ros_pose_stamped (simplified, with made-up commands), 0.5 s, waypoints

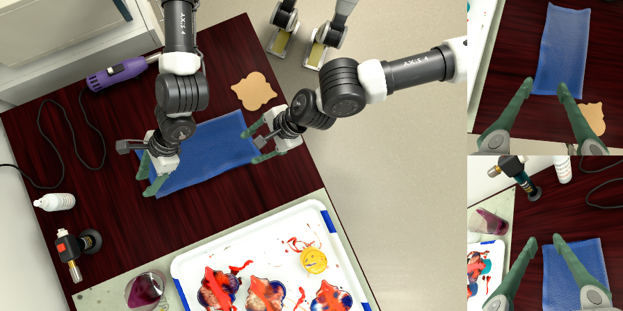R 936 -242 90, 64 -20 -74, -60 -74 -32, 36. L 743 -21 83, 35 -36 -87, -71 -70 0, 56. Camera 866 -14 1000, -9 -5 -99, -37 93 -1
right_pose: {position: {x: 0.9363, y: -0.2419, z: 0.0897}, orientation: {x: -0.861, y: 0.360, z: -0.358, w: 0.034}}
right_gripper: {position: 0.0362}
left_pose: {position: {x: 0.7433, y: -0.0214, z: 0.0832}, orientation: {x: 0.891, y: -0.372, z: 0.238, w: 0.100}}
left_gripper: {position: 0.0558}

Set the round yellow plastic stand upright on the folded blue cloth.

right_pose: {position: {x: 0.8452, y: -0.2033, z: 0.0997}, orientation: {x: -0.864, y: 0.438, z: -0.227, w: 0.098}}
right_gripper: {position: 0.0952}
left_pose: {position: {x: 0.7933, y: 0.0419, z: 0.0932}, orientation: {x: 0.904, y: -0.318, z: 0.272, w: 0.083}}
left_gripper: {position: 0.0918}
